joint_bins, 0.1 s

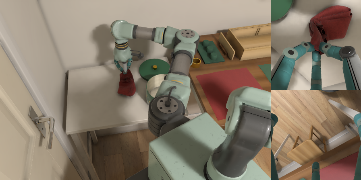R joints 89 4 -78 107 -133 127 148, 379 58 154, 0 0 -100, 0 100 0, 142, tips 0 -82 147, 71 41 147, -71 41 147. L joints 88 38 90 98 56 111 79, 136 685 92, 0 0 -100, -33 -94 0, 4, tips 0 13 146, 7 -3 147, -8 -3 147. Torso joints 291. Base. Camera -197 -73 884, 30 58 -75, 87 -50 -4

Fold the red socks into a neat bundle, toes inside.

128 128 128 128 128 128 128 255 128 128 128 128 128 128 128 128 128 130 126 129 136 128 125 118 13 128 128 128 128 128 128 128 128 128 128 128 128 128
